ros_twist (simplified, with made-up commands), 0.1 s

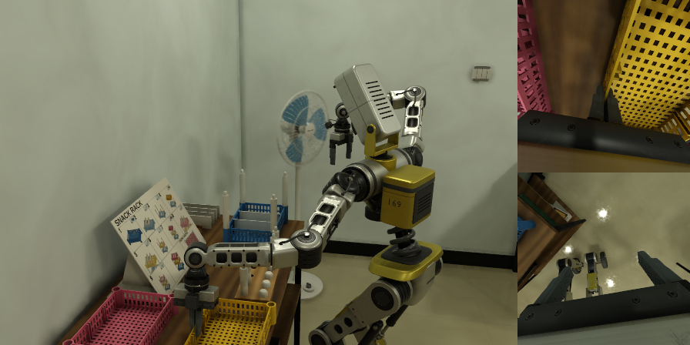R 378 -278 244, 0 0 -100, 0 -100 0, 110. L 149 745 42, -10 17 -98, -86 -51 0, 3. Base. Camera -749 1470 867, 64 -70 -32, -74 -67 -1

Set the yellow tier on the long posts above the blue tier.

right_twist: {linear: {x: 0.000, y: 0.000, z: 0.000}, angular: {x: 0.00, y: 0.00, z: 0.00}}
right_gripper: {position: 0.110}
left_twist: {linear: {x: 0.001, y: -0.004, z: 0.049}, angular: {x: 0.00, y: 0.00, z: 0.00}}
left_gripper: {position: 0.000}
cmd_vel: {linear: {x: 0.000, y: 0.000}, angular: {z: 0.00}}
